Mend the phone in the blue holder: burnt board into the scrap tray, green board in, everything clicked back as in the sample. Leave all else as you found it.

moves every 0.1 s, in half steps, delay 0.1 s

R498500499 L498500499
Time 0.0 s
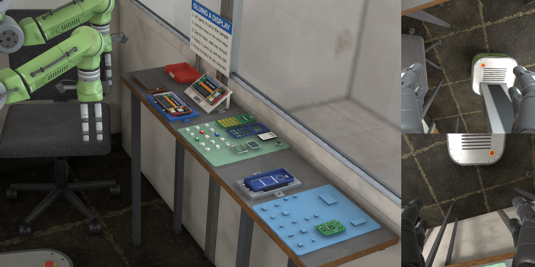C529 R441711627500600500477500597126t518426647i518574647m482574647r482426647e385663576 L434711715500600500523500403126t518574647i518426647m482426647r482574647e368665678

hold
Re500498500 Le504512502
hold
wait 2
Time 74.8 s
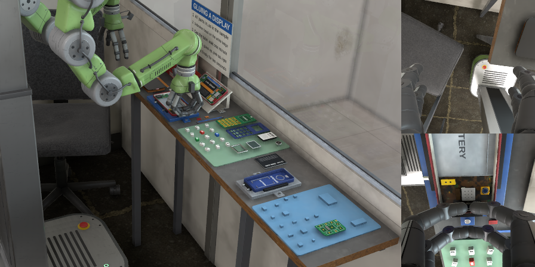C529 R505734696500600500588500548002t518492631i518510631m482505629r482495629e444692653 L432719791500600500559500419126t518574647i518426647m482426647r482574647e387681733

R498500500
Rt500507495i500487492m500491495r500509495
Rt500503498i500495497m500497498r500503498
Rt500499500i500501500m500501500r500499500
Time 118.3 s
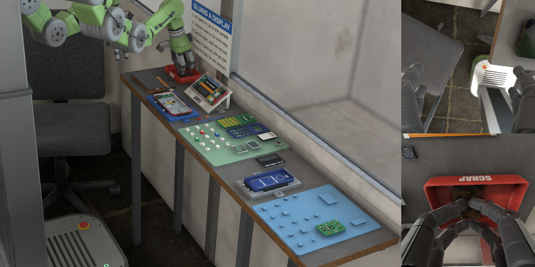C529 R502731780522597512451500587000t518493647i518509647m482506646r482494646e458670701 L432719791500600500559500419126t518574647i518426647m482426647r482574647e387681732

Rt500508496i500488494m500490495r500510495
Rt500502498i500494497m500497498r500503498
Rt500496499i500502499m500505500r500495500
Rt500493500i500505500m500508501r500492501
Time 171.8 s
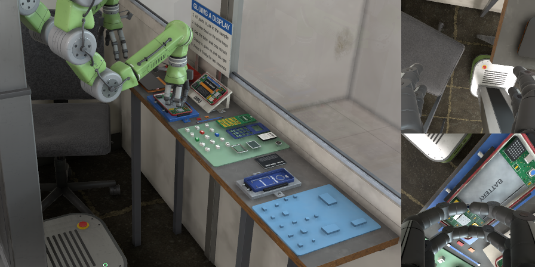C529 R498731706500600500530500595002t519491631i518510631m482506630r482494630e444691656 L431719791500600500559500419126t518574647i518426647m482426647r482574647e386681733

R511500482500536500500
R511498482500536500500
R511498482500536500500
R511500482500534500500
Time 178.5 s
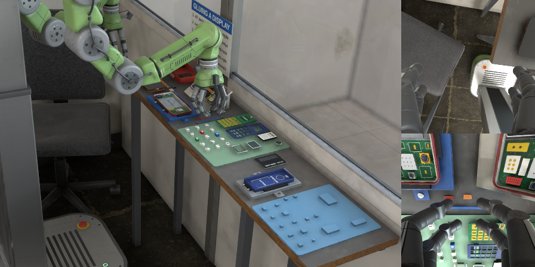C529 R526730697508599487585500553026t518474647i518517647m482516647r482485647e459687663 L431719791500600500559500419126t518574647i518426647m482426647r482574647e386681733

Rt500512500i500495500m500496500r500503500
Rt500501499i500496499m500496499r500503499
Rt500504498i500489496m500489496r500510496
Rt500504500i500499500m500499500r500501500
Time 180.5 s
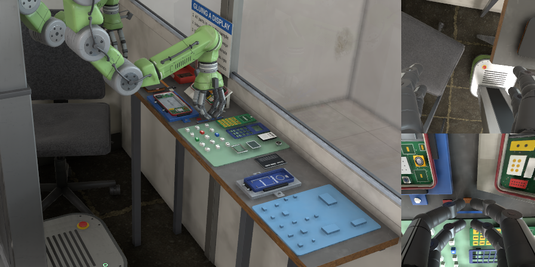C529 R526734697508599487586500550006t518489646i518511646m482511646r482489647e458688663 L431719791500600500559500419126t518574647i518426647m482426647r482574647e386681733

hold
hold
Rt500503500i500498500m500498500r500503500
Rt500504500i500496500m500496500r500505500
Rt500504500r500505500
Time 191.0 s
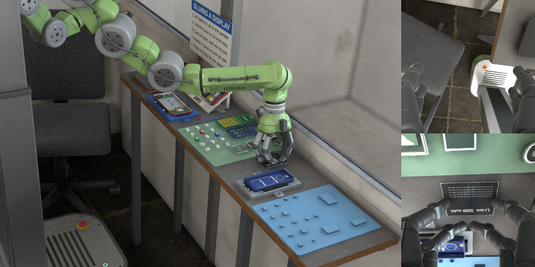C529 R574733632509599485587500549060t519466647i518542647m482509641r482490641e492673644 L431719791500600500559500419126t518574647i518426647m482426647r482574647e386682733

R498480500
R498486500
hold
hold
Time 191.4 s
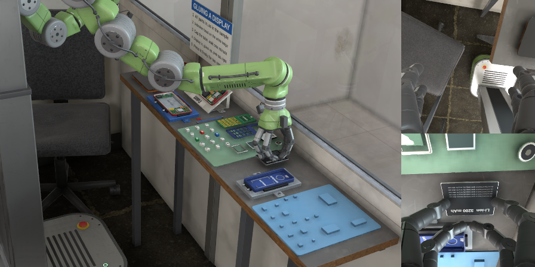C529 R575731631509598485587500549060t519466647i518542647m482509641r482490641e492673644 L431719791500600500559500419126t518574647i518426647m482426647r482574647e386682733

hold
R490482508500496500500e493496504 Le501502502
R479468519500492500500
R463468538500482500500
R449480555500472500500
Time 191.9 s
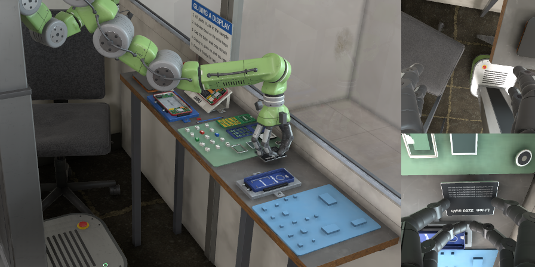C529 R572727634510598485585500553060t519466647i518542647m482509641r482490641e488674646 L431719791500600500559500419126t518574647i518426647m482426647r482574647e386682733

R440490563500468500500
R435496568500464500500
R432498571500462502500
R432500571500462502500
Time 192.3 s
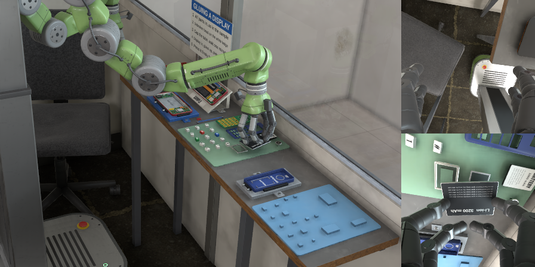C529 R559725648514598488568499573060t519466647i518542647m482509641r482490641e474682650 L431719791500600500559500419126t518574647i518426647m482426647r482574647e386682734

R432500571500464500500
R432500571500464500500
R433500570500462502500
R433500570501462502500
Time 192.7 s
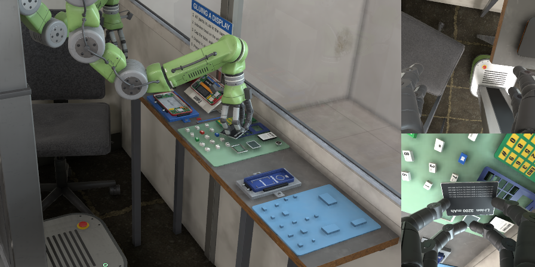C529 R545725664516598492546500589060t519466647i518542647m482509641r482490641e461686653 L431719791500600500559500419126t518574647i518426647m482426647r482574647e386682734

R435500570501464502500
R435500570501464502500
R435500570500462500500
R433500570500462500500
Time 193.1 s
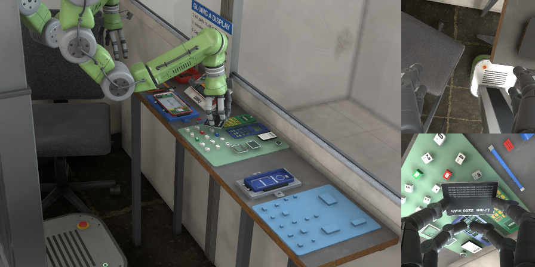C529 R533725677517598496523500597060t519466647i518542647m482509641r482490641e454688654 L431719791500600500559500419126t518574647i518426647m482426647r482574647e386682734

R433500570502464500500
R435500570501464502500
R435500570501462502500
R435498570502462500500
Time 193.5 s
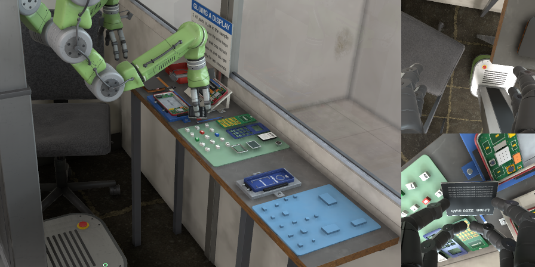C529 R518725693518598500495501600060t519466647i518542647m482509641r482490641e446689654 L431719791500600500559500419126t518574647i518426647m482426647r482574647e386682734

R435498568502464500500
R435498568500464500500
R439500563500466502500
R446502556501470502500
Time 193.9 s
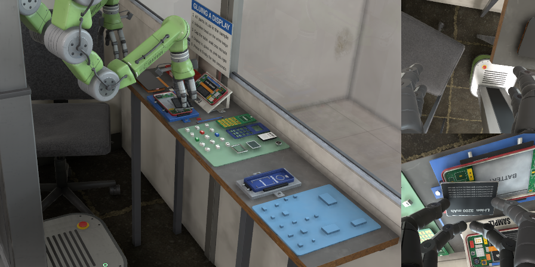C529 R504725708517598505468501595060t519466647i518542647m482509641r482490641e442689654 L431719791500600500559500419126t518574647i518426647m482426647r482574647e386682734

R463510540502478500500
R478518523502486500500
R489514510
R496504501
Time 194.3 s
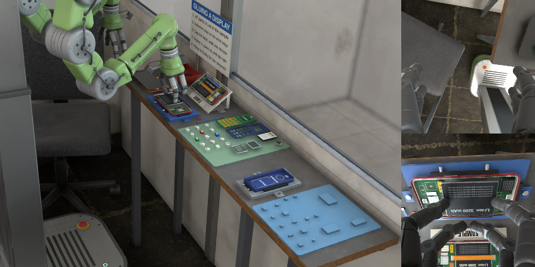C529 R496727718516598508452501588060t519466647i518542647m482509641r482490641e441690655 L431719791500600500559500419126t518574647i518426647m482426647r482574647e386682734

hold
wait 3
R500500498
R501500496
hold
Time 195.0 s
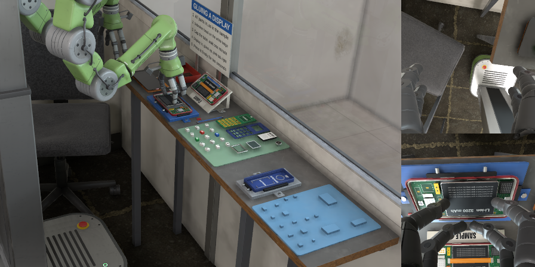C529 R495728718515598508451500587060t519466647i518542647m482509641r482490641e441690655 L431719791500600500559500419126t518574647i518426647m482426647r482574647e386682734

hold
hold
R500500500
R500502500500498500500
R499504498
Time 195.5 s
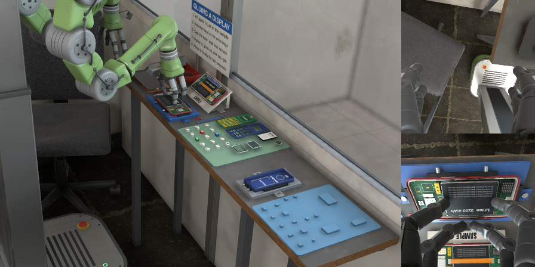C529 R496728718515598509451500587060t519466647i518542647m482509641r482490641e441690655 L431719791500600500559500419126t518574647i518426647m482426647r482574647e386682734

R497504497
R497504497
R499506498
R499506498
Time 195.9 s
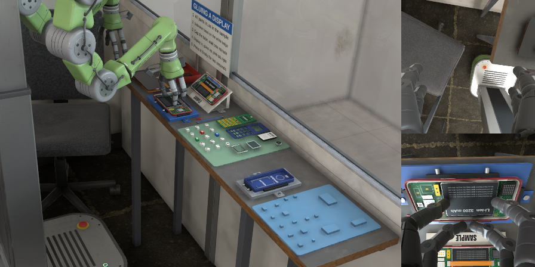C529 R496729718515598509451500587060t519466647i518542647m482509641r482490641e440690655 L431719791500600500559500419126t518574647i518426647m482426647r482574647e386682734

R498504500
R498502500
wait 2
R498500500t500515497i500476496m500503501r500497501
R495498503t500505499i500486499m500516504r500485504
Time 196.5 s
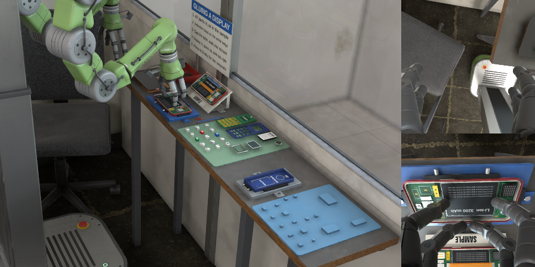C529 R495730718515598509451500587060t519466647i518542647m482509641r482490641e440690655 L431719791500600500559500419126t518574647i518426647m482426647r482574647e386682734

Rt500494500i500498500m500529505r500471505
Rt500490500i500502500m500530504r500470504
Rt500490500i500504500m500521502
Rt500494500i500505500
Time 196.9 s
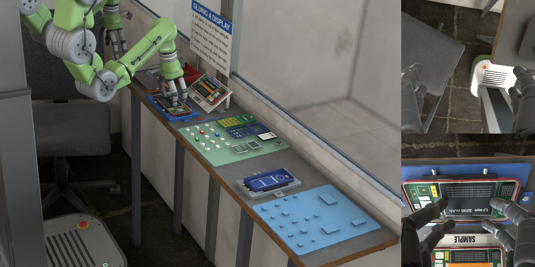C529 R495730719515598509451500587063t519461647i518540647m482534646r482466647e440690655 L431719791500600500559500419126t518574647i518426647m482426647r482574647e386682734

Rt500499500
Ri500501500
R500496498e503510503
R503480497500504500500e504506507
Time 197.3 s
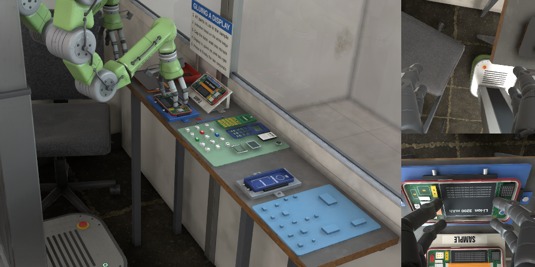C529 R495730718515598508451500587073t519456647i518545647m482544647r482457647e440691655 L431719791500600500559500419126t518574647i518426647m482426647r482574647e386682734

R505464495500510498500t500497500i500502500m500503500r500496500
R511462488499520496500t500493500i500507500m500507500r500492500
R517470482497530495500i500506500r500493500
R524478479498534493500
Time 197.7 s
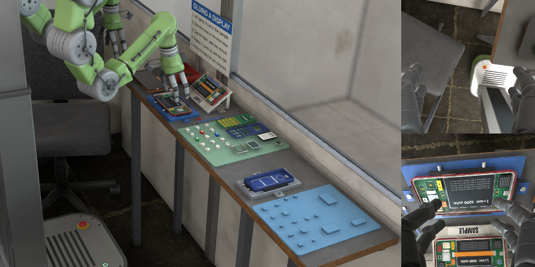C529 R497724717518598506460501592081t519451647i518548647m482548647r482452647e442690657 L431719791500600500559500419126t518574647i518426647m482426647r482574647e386682734

R526488480498536493500
R524492479498536493500
R524494479498534493500
R524498479500534494500
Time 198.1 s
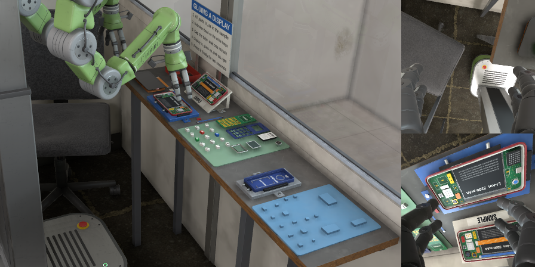C529 R503721712523597499486504599086t519449647i518550647m482550647r482449647e443689658 L431719791500600500559500419126t518574647i518426647m482426647r482574647e386682734

R524500479500536494500
R524500479498536493500
R524498479498536493500
R523498481498534493500
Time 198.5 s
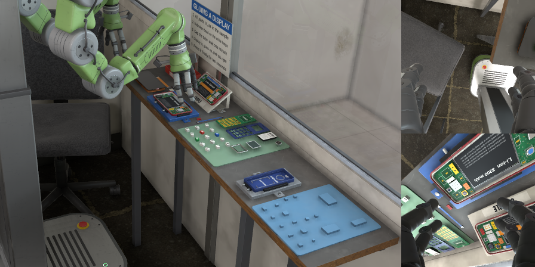C529 R508721708526596492510505599086t519449647i518550647m482550647r482449647e445689659 L431719791500600500559500419126t518574647i518426647m482426647r482574647e386682734

R523500481498534493500
R526498480498536493500
R524498479498536493500
R524500479500534494500
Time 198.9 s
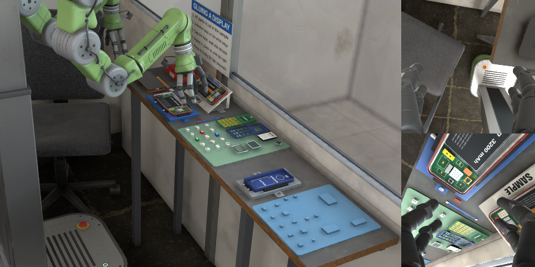C529 R514721704528594482539506592086t519449647i518550647m482550647r482449647e448689662 L431719791500600500559500419126t518574647i518426647m482426647r482574647e386682734

R524500479500534494500
R526500480498536493500
R526502480498536493500
R526506480498534493500
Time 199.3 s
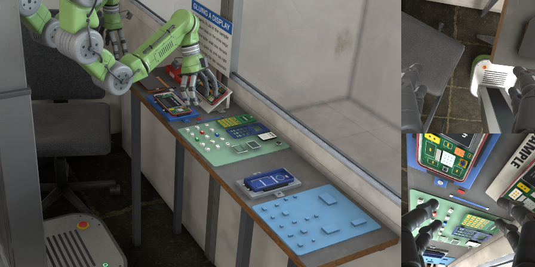C529 R520721699526593474563504578086t519449647i518550647m482550647r482449647e452688665 L431719791500600500559500419126t518574647i518426647m482426647r482574647e386682734

R524510479498534493500
R524514479498536493500
R523520481500534494500
R519528484500526494500
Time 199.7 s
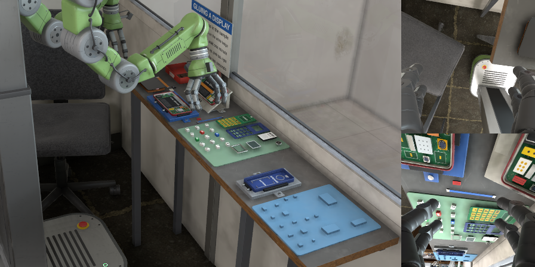C529 R526724695522591466581502558086t519449647i518550647m482550647r482449647e457688667 L431719791500600500559500419126t518574647i518426647m482426647r482574647e386682734

R513530489499518496500
R506520493500510498500
hold
hold
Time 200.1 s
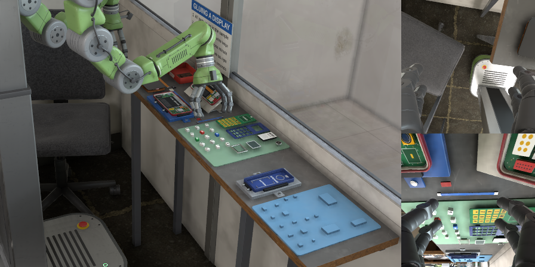C529 R528729693520591463588501548086t519449647i518550647m482550647r482449647e458688667 L431719791500600500559500419126t518574647i518426647m482426647r482574647e386682734

hold
R499508498
R500516498
R500514498
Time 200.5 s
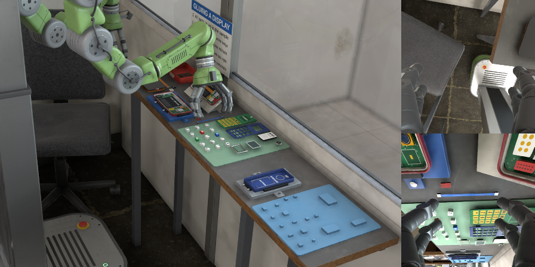C529 R528730693520591463587500549086t519449647i518550647m482550647r482449647e458689667 L431719791500600500559500419126t518574647i518426647m482426647r482574647e386682734

R499510498
R497506497
R499504498
hold
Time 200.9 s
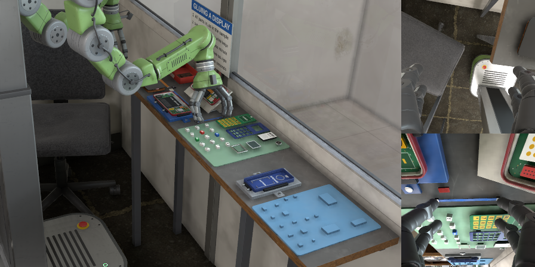C529 R528733693520591463587500548086t519449647i518550647m482550647r482449647e458689667 L431719791500600500559500419126t518574647i518426647m482426647r482574647e386682734

R498502500
R498502500498500500500t500505500i500497500m500498500r500502500
Rt500511500i500492500m500492500r500508500
Rt500514500i500488500m500489500r500512500
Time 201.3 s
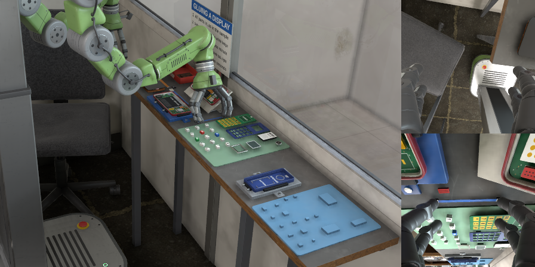C529 R528733693521591463587500549085t519450647i518550647m482550647r482449647e458689667 L431719791500600500559500419126t518574647i518426647m482426647r482574647e386682734

Rt500499500i500488500m500489500r500512500
Rt500497500i500499500m500488500r500512500
Rt500501499i500495500m500497499r500503499
Rt500510499i500487499m500490498r500509498
